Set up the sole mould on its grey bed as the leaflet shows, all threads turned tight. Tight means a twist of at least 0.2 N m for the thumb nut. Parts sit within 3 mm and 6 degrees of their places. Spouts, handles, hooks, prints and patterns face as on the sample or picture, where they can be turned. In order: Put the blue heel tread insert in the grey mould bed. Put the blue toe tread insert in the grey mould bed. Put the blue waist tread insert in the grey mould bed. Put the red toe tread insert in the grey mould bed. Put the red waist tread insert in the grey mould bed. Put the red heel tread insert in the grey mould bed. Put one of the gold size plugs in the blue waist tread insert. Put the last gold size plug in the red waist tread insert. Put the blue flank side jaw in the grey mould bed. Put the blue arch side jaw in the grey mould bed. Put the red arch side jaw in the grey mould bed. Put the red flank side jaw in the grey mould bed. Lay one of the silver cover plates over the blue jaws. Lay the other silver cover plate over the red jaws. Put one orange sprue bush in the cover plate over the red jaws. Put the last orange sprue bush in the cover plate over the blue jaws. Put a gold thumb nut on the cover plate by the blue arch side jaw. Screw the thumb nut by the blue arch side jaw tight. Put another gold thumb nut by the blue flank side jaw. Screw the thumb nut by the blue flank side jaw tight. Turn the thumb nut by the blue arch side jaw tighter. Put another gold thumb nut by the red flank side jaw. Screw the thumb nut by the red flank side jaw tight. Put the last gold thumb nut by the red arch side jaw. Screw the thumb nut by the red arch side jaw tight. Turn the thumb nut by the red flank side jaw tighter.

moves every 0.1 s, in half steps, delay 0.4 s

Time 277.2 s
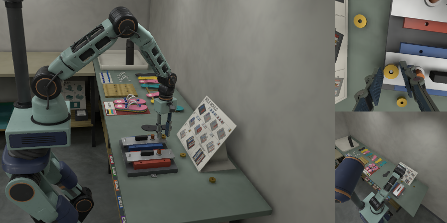C524 R508681593501600500427501432035e462547553

R500500500500606500496
R500500500500604500500
R500500500500602500500
R500500500500602500500
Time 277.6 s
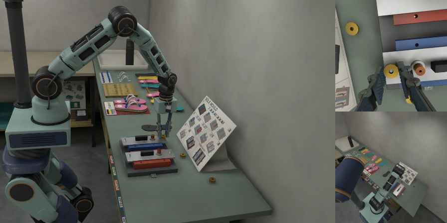C524 R508681593500600501405500468026e461547555

R500500500500604500500
R502500499500604500500
R501500497500604500500
R501498497499602498500
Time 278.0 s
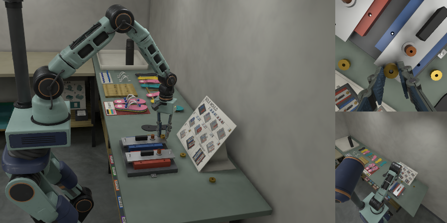C524 R508681593500600501410500544026e458546562

R501498497499602498500
R501498497502606499500
R501498497502602499500
R501498497499602498500
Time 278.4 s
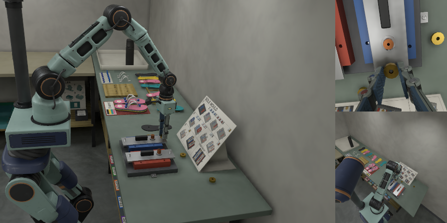C524 R507681593500600501467499594026e454546570

R501498497499604498500
R501498497499600498500
R501498497500576500500
R501498497500550500500
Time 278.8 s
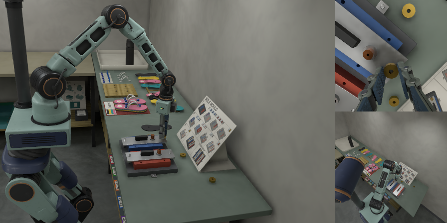C524 R507681593500600501544499590026e451547576

R501498497499536498500
R501498497499534498500
R501498497500534500500
R501498497500538500500
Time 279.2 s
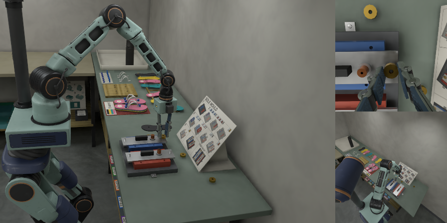C524 R508682593500600501589500546026e447548583

R501498497499562498500
R501498497499588498500
R501498497500600500500
R501498497500604500500e478520540
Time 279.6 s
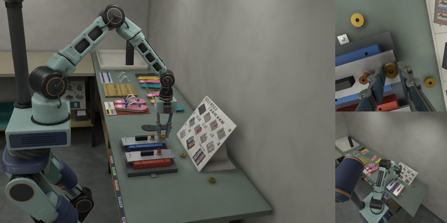C524 R508682593500600501598500521026e446549586

R501498497499604498500
R501498497499590498510
R501498497499518498509
R499498498498438501500
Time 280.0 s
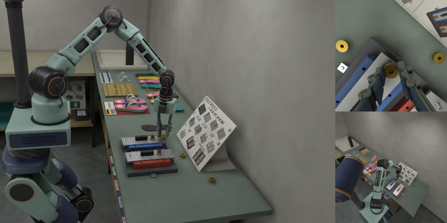C524 R508682593500600501590501456026e443552591

R497500499498402501500
R498502501498394501500
R500500500498396501500
R500500500498398501500
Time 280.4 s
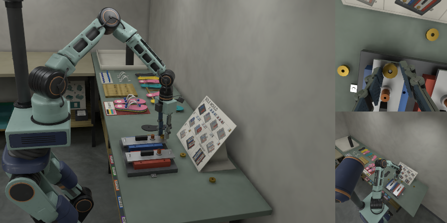C524 R508681593501600501570500428035e440555596

R500500500500398500500
R500502500501394502500
R500500500499396503500
R500500500500398500500
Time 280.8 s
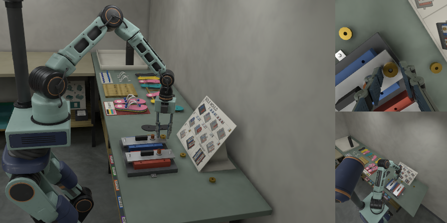C524 R508681593500600500600500498036e444551590

R498500501500398500500
R500500500498396501500
R501500502498396501500
R500500500500396500500
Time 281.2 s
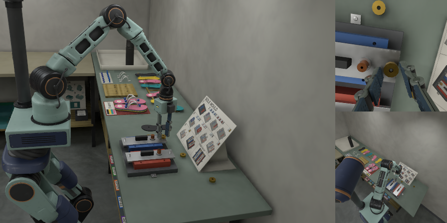C524 R508681593500600500571500570036e448548582

R499500498501398502500e515496471
R500500500499396503500
R501502502498396501500
R500502500500396500500
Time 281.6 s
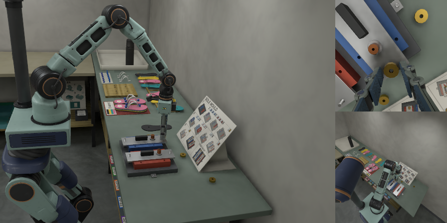C524 R508681593501600500501500600036e452546575

R499500498500396500500
R500500500500396500500
R498500501500398500500
R500500500500398500500
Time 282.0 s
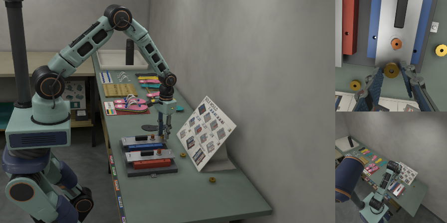C524 R508682593500600500430500571036e455546568

R500500500498396501500
R500500500498396501500
R498502501500398500500
R500502500500404500500
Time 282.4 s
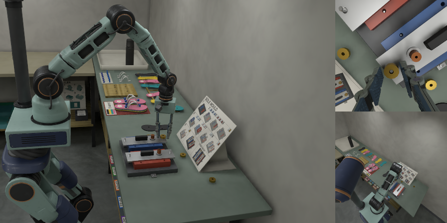C524 R508681593501600501400501501035e459546561

R500500500500442500500
R500500500500478500500
hold
R500500500
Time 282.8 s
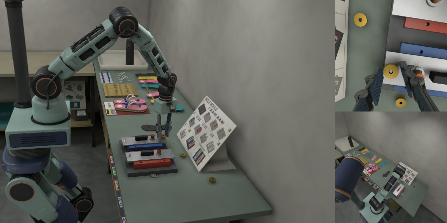C524 R508681593500600500428501431035e463547553

hold
hold
R500502500
R500504500
hold
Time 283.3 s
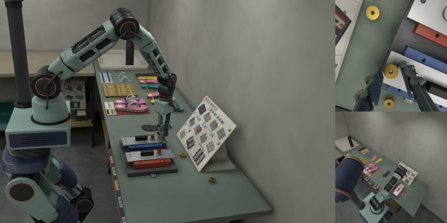C524 R508681593500600501442501419035e464548550

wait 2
R500500500500544500488
R500500500500586500500
R501498502500602500500
R500498500500602500500
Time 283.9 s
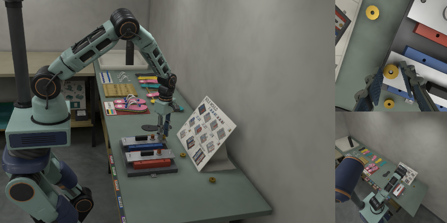C524 R508682593500600501441501419036e464548550

R500498500502600499500
R500498500502600499496
R500498500500602500500
R500498500500600500500
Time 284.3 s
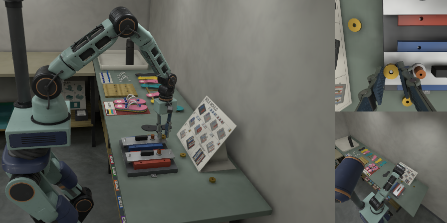C524 R508682593500600500409500458027e462547555

R500498500500602500500
R500498500500604500500
R502498499500602500500
R502498499502598499500
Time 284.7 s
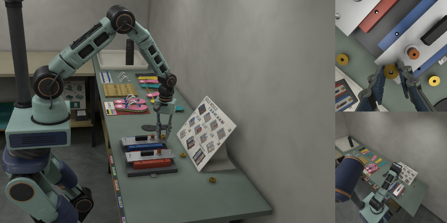C524 R508682593500600501405500532026e458546562

R502498499501574497500
R502498499499548498500
R502498499500536500500
R502498499500534500500
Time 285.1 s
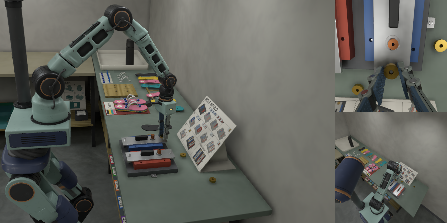C524 R508682593500600500455500589026e455546570

R501498497500532500500
R501498497499536498500
R501498497499562498500
R501498497500586500500
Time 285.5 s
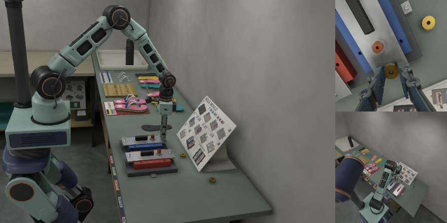C524 R507682593500600501497499600026e453546573

R501498497500598500500
R501498497499600498500
R501496497499602498500
R501496497499602498500
